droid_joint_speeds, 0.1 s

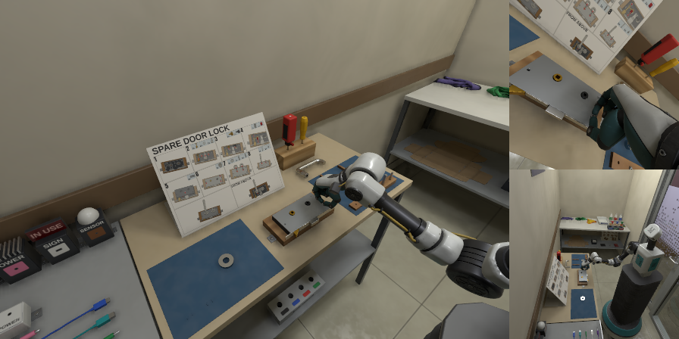R joints 12 21 107 11 -82 21, 490 -349 852, -2 3 -100, 96 -27 -3, 0, tips 17 35 106, 19 54 108, 6 45 64, -10 42 57, -22 41 52. Torso joints 338. Base. Camera 288 238 1452, 51 -60 -61, -77 -63 -3

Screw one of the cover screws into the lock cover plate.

[-0.02, 0.06, 0.04, 0.05, -0.02, 0.03, 1.00, 0.000, 0.000, 0.000, 0.000, 0.000, 0.000, 0.000, 0.000, 0.000, 0.000, 0.000, 0.000, 0.000, 0.000, 0.000, 0.000, 0.000, 0.000, 0.00]
